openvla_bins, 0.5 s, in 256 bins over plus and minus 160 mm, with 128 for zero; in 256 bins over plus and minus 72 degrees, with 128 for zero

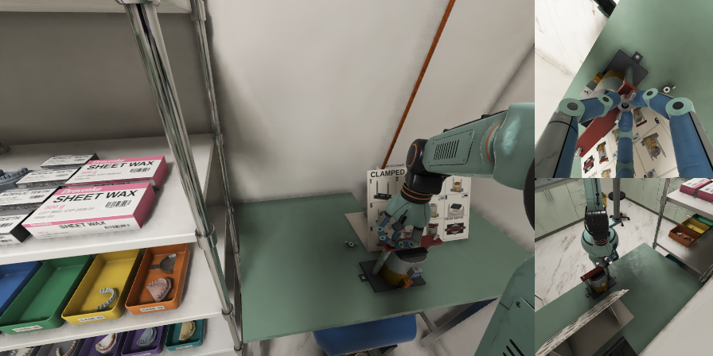R 349 172 549, 2 85 52, -26 -50 83, 14, tips 0 -13 146, 14 8 145, -13 10 144. Base. Camera 663, 0 -80 -60

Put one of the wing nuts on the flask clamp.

128 126 126 132 127 129 59 127 109 133 140 137 130 120 136 129 128 128 128
